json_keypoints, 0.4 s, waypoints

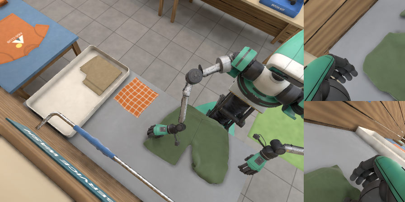R 691 -330 37, 33 -19 -93, 56 -75 35, 35, tips 15 22 124, 21 72 126, 4 72 125, -13 72 122, -28 74 109. L 471 192 164, 6 0 -100, -100 8 -6, 51, tips 15 -14 125, 21 -80 125, 4 -80 126, -13 -81 122, -28 -83 109. Base. Camera 938 -213 1234, -34 -23 -91, -67 74 6
{"right": {"points": [650.8, -307.2, 147.8, 675.2, -309.1, 27.2, 705.8, -350.0, 46.4], "thumb": [14.7, 22.2, 124.4], "index": [20.9, 71.7, 125.6], "middle": [4.0, 71.9, 125.3], "ring": [-12.8, 72.1, 121.7], "little": [-27.7, 74.1, 109.5]}, "left": {"points": [463.8, 192.0, 284.0, 435.1, 194.6, 162.2, 506.1, 188.9, 166.2], "thumb": [14.8, -13.6, 124.6], "index": [21.3, -80.2, 125.4], "middle": [4.0, -79.8, 125.7], "ring": [-12.7, -81.1, 121.9], "little": [-27.8, -82.8, 109.4]}, "base": [0.0, 0.0, 0.000]}

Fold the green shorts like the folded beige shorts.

{"right": {"points": [654.5, -298.9, 197.6, 657.6, -293.9, 73.9, 693.3, -341.9, 88.1], "thumb": [14.6, 18.0, 124.4], "index": [21.0, 75.6, 125.6], "middle": [4.0, 75.0, 125.3], "ring": [-12.8, 76.0, 121.8], "little": [-27.7, 78.0, 109.5]}, "left": {"points": [463.6, 191.9, 283.6, 434.5, 194.6, 161.8, 506.1, 188.8, 165.8], "thumb": [14.9, -13.2, 124.6], "index": [21.3, -79.9, 125.4], "middle": [4.1, -79.1, 125.7], "ring": [-12.7, -80.7, 121.9], "little": [-27.7, -82.9, 109.4]}, "base": [0.1, 0.0, 0.000]}
